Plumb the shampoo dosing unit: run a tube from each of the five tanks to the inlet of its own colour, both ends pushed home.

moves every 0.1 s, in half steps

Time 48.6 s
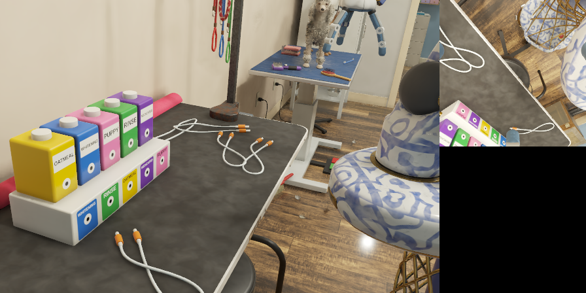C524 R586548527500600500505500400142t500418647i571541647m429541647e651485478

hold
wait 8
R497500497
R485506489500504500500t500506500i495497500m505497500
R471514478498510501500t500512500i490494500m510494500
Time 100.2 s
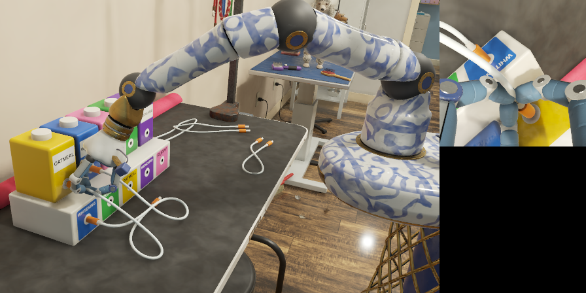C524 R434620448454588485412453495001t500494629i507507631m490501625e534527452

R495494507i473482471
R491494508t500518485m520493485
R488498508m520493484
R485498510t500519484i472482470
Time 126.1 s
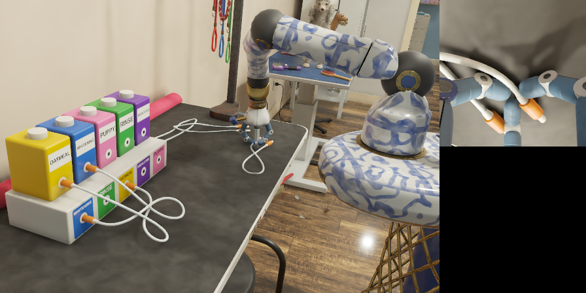C524 R541647591508599511505489599013t500489632i514508632m486508633e533539519

Rt500503501
Rt500504501
hold
Rt500504500
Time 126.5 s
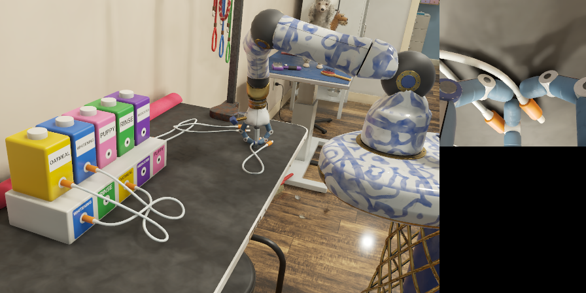C524 R541647591508599511505489599011t500492632i514509632m486508633e533539519

Rt500504500
hold
Rt500503498i495497497m506496496
Rt500511491i484490487m518490485
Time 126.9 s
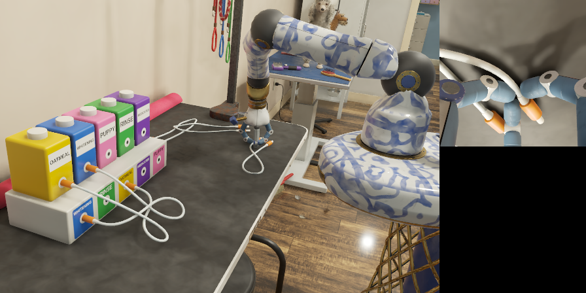C524 R541647591508599511505489599009t500494632i514509632m487507633e533539519

Rt500518483i475485476m526486474
Rt500519482i474483473m523487475
Rt500518484i475483475m523488476
Rt500515488i478485480m520489481
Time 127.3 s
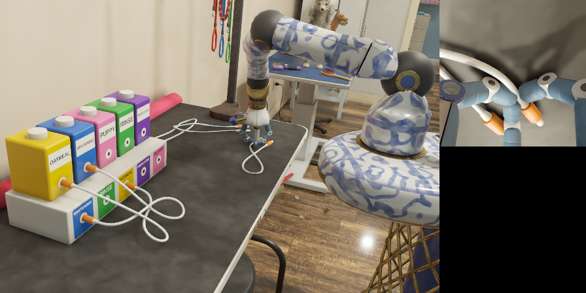C524 R541648592509599511505488599002t500497629i511509630m492504629e533539519

R500502500t500512491i482487485m516491486
Rt500509494i486489490m512494491
Rt500509494i487490490m511494491
R500504500t500511492i484488487m514493488
Rt500514490i481487484m517491485
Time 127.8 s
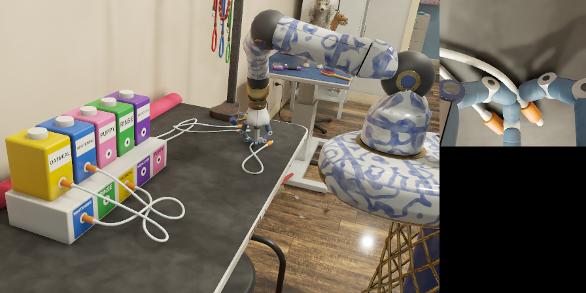C524 R541648592509599511505488599002t500496630i511509630m492504629e533539519

Rt500515488i479486481m519490482
Rt500517486i477484478m521489479
Rt500519483i475483474m523487475
R500500500
R500490500
R500476500t500517485i476483476m522488477
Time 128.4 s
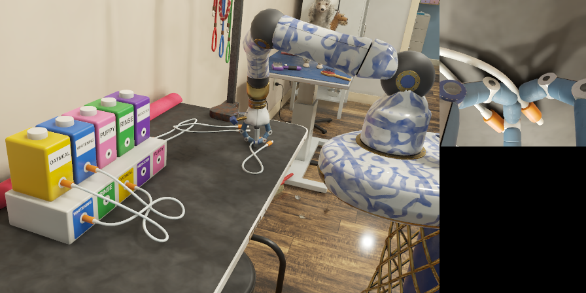C524 R541646592509599511505488599001t500497630i511509630m492504629e533539519

R500462500t500514489i479485482m518490483e498484488
R500460500t500511492i483488487m514492488
R500464500t500508495i488490491m510495492
R500472500i487490491
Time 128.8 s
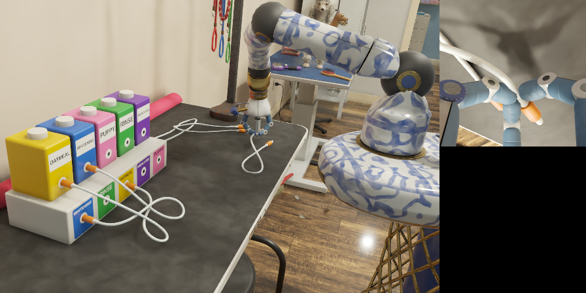C524 R541638592508599511505488599002t500496631i512509631m492504630e533534516

Rt500509494m511495492
hold
hold
hold
R500480500500494500500
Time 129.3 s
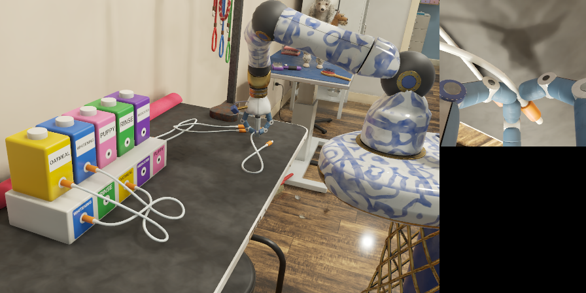C524 R541638592509599511505489599002t500496631i512509632m492504630e533533516

R500458500500486500500
R499434498500480500500
R492418494500474500500
R468420477500468500500t500511492i485489488m513494489e505448459
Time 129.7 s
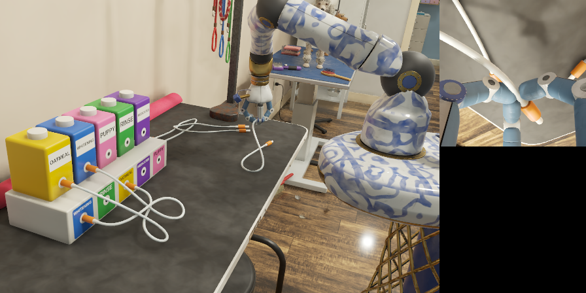C524 R540625591507599512491488599002t500496631i512509632m492504630e535524513

R445436460500468500500t500513490i482488485m515492486e497462447
R426458447500470500500t500515488i480486482m518491483e493474443
R417476439499472498500t500517486i477485479m520489480e492486441
R415484436499474498500t500518484i475483475m522488477e490494445
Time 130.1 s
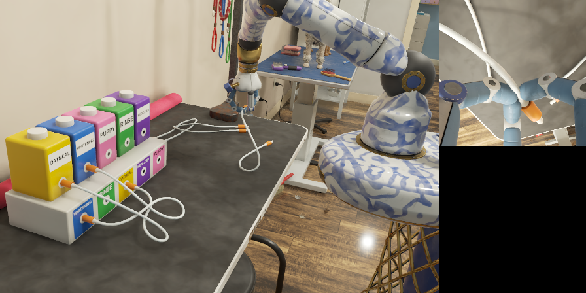C524 R526615581504599513469488594002t500497631i511509631m492504630e534517501

R415486436498476501500t500520482i473482472m524486474e493494448
R418488433498474501500t500517485i476483477m521488478
R422490430498472501500t500514489i480485483m517490484
R427490423500468500500t500511493i484488488m513492489
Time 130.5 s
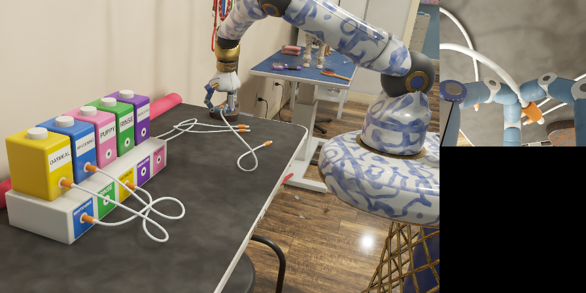C524 R508612567502599514451489587001t500497631i511509631m493504630e533516490

R433492415500466500500t500509494i486489490m511494491
R441496411498464501500e506490445
R447498409498462501500m512494490e509490445
R450500406498462501500e511488448
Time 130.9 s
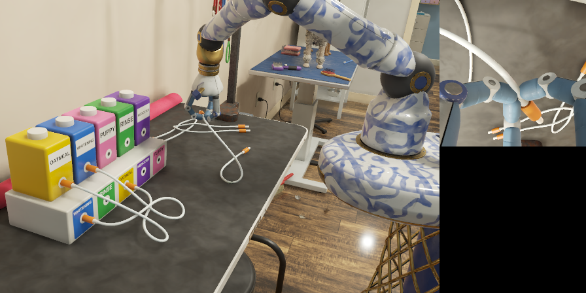C524 R494611548498599514430489570002t500496632i512509632m492504631e534514478

R450500406498462501500e511488454
R450500406498460501500e511492457
R450500406498460501500t500510492e509498458
R450498406498460501500
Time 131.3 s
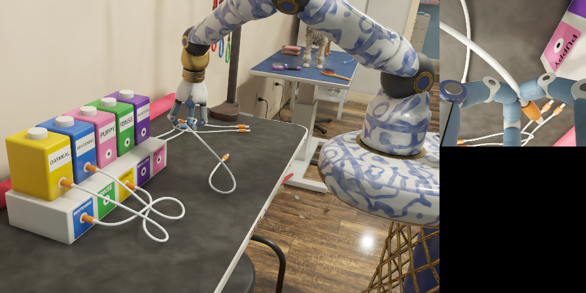C524 R483611528494599512413489547002t500496632i512509632m492504631e536512468

R450498406498460501500
R447498409498462501500
R441500411498460501500
R436500418498460501500
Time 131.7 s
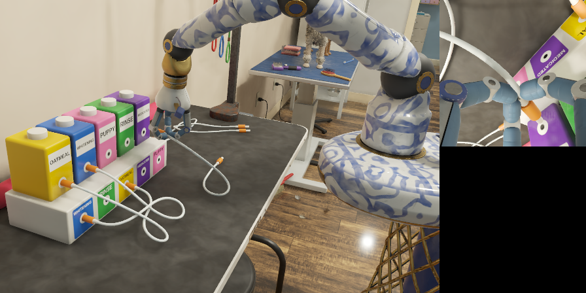C524 R471611508491599509403489520002t500496632i511509632m492504631e537513462

R433500423498462501500
R431502430498464501500t500512490i483487485m515492487
R437508441498468501500t500515488i480486482m517491484e479544500
R454524458498476501500t500516486i478485479m520489481
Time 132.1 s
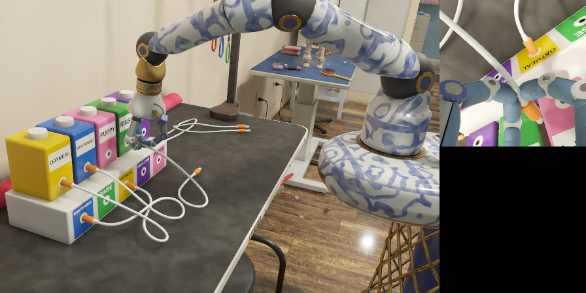C524 R457612492489599506401489493002t500497631i511509632m492504631e534521460

R472538476498486501500t500518484i476483476m522488477
R488536492t500520482i474482472m524487474
R496528498t500517485i477484477m521488479
R500514500t500514489i481486483m517490484
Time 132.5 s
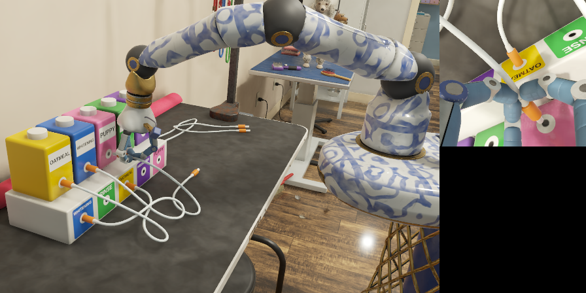C524 R453620489488599505401489487001t500497631i511510632m493504631e531527461

Rt500510492i485488488m513493489
Rt500510493i486489489m512493490
hold
hold
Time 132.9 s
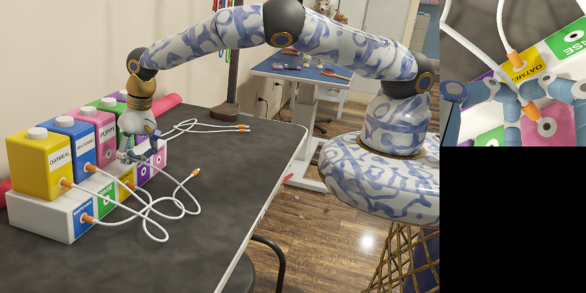C524 R453620489488599505401489487002t500497632i511509632m492504631e531527461

R493496501
R487494500
R486496502
R487498503
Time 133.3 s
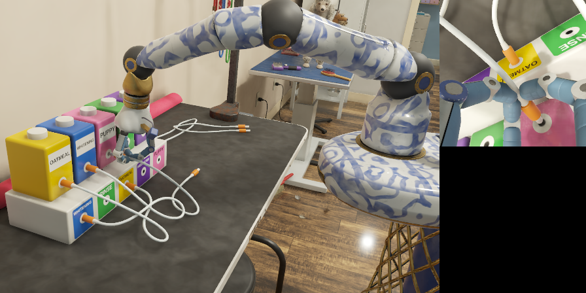C524 R451620489488599505401489487002t500497632i511509632m492504631e530529462

R490500506
R490498506
hold
hold
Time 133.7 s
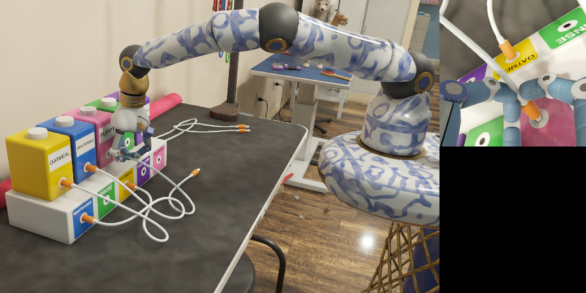C524 R449619490488599505401489487002t500497632i511509632m492504631e529531464

Rt500513490i482487485m515492486
Rt500515488i480486482m518491483
R498500501t500518484i476484476m521489478
R494502502t500519482i474482473m523487475
R491502505501500502500t500521480i473481470m525486471
R491500505501500504500
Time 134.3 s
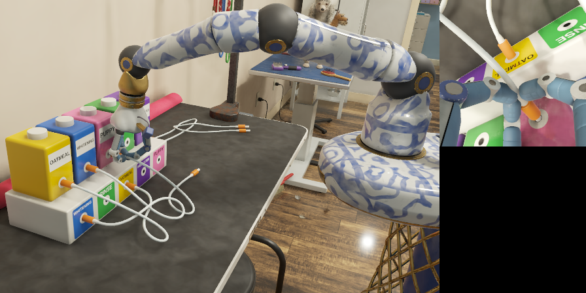C524 R448620490488599505401489487001t500497631i511509632m493503631e529531464

R494500502504500507500
R496502501506500513500m525487473
R496502501508500522500
R496500501511500525500m525487472
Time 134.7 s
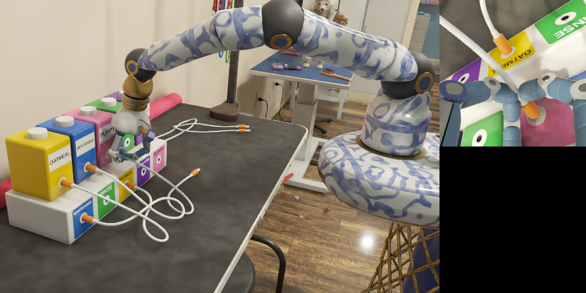C524 R447620490478597509403479486001t500497631i511509632m493503631e531527461

R496500501511500525500
R493500501507500518500
R490500503503500510500
R485502507
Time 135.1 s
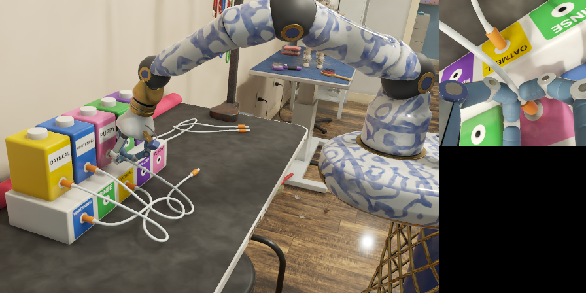C524 R446620491466593513406468485001t500497631i511509632m493503631e534523457

R481502508t500521481
R479502510
R478500511
R478500508
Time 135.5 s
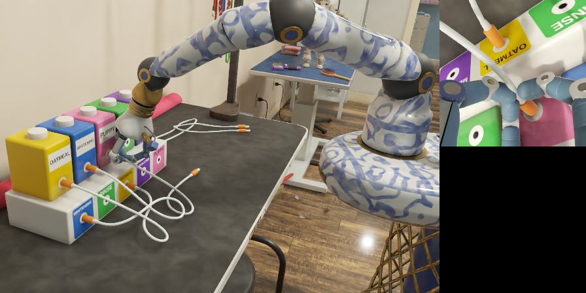C524 R446620491466593514407468484001t500496631i511508632m493502630e533525457

hold
R484502506501500502500i473483471
hold
hold
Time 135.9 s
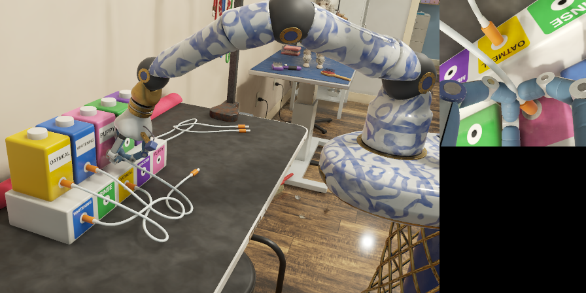C524 R445620491465593514407467484001t500496631i511508632m493502630e533525457

R494500502m524489473
R503498497t500514488i479486480m518492482
R503498497t500499497i492494493m504500495e504500489
R503500497t500488501i503500500m493506501e501504492
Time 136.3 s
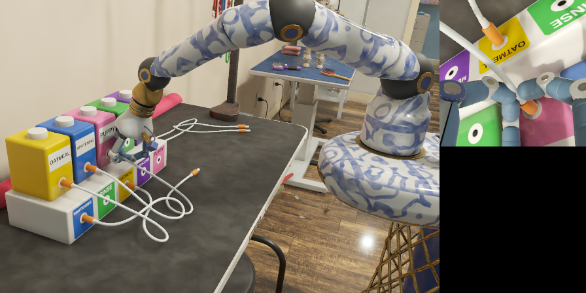C524 R445620491465592514407467484002t500495631i511507632m492502631e534524456

R504500499t500486502i505502501m491508502
R509500498t500487502m491509503
R509500498i504502501m492507503
R507496496t500499500i501500500
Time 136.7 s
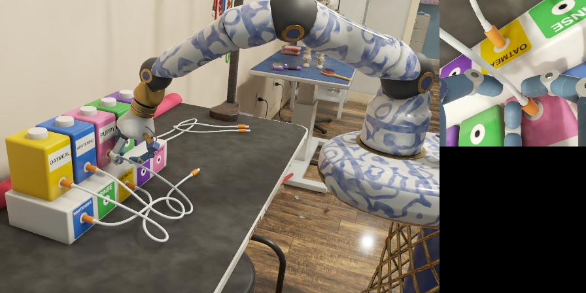C524 R446620491465592514407467484023t500480633i516509633m483510632e534523455

R506480498t500502500m500500501
R507460496500502497500t500498500i503501500m499500500
R529452488500510494500t500496500i504502500m498500499
R555456482499520490500
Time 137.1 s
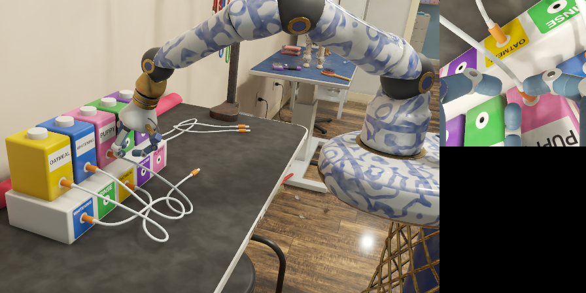C524 R450613490467593515406469487027t500478633i518510633m481511633e538518453

R580472490499532483500
R596488508498540479500e527486461
R592498540496544477500
R579500569495542478500
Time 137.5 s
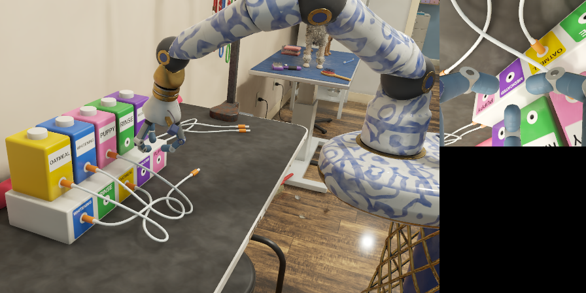C524 R468610491483597519403480513030t500477633i520511633m480511632e544514446

R571500590493540480500
R565504592492538481500
R556522581491534484500
R544546565492528488500e469530537
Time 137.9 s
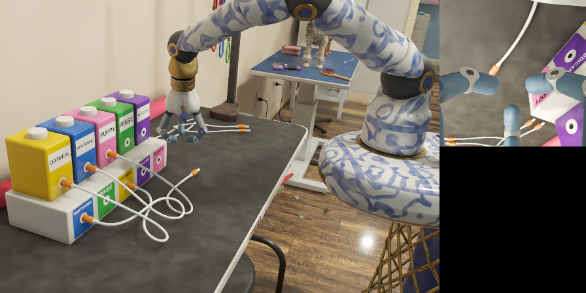C524 R483612510501599515409494540030t500477633i520511633m480511632e539514455

R525566539496516493500e470540523
R513576518497508497500e473544515
R505578506
R501574502500500500500
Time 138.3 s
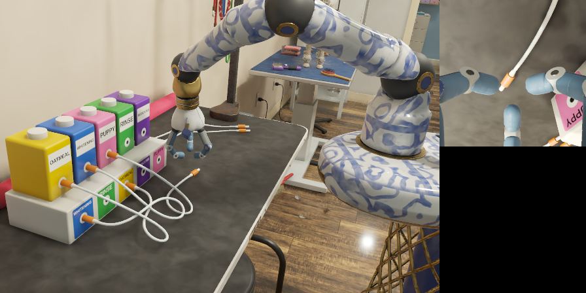C524 R486627515505599513412498548031t500477633i520511633m480511632e533523460

R500554500
R502534499
R502516499
hold
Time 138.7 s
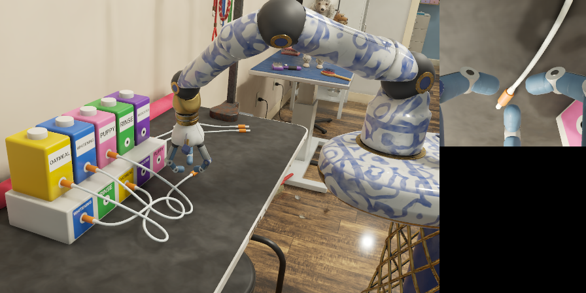C524 R487636515505599513412498548031t500477633i520511633m480511632e531528461

hold
hold
R496510511
R492524522
R492534531
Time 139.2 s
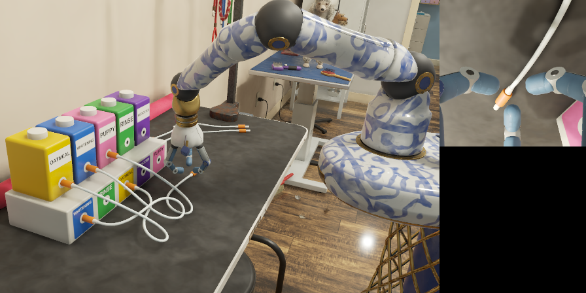C524 R486638517505599513412498548031t500477633i520511633m480511632e530530463

R492534531
R497532524
R499528514
R499522508
